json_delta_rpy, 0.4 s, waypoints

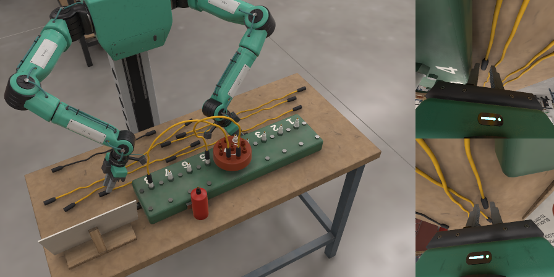R 594 -332 38, 1 -49 -87, 100 1 1, 25. L 590 228 38, -1 51 -86, -100 -1 1, 25. Base. Camera 1676 -382 1320, -63 27 -72, 44 89 -5

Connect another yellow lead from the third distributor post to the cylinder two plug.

{"right": {"position": {"x": -0.3, "y": -14.1, "z": -25.9}, "rotation": {"roll": 0.0, "pitch": -0.1, "yaw": 0.0}}, "left": {"position": {"x": -0.5, "y": 12.2, "z": -25.1}, "rotation": {"roll": -0.2, "pitch": -0.3, "yaw": 0.3}}, "base": {"forward": 0.1, "left": 0.0, "turn_left": 0.0}}
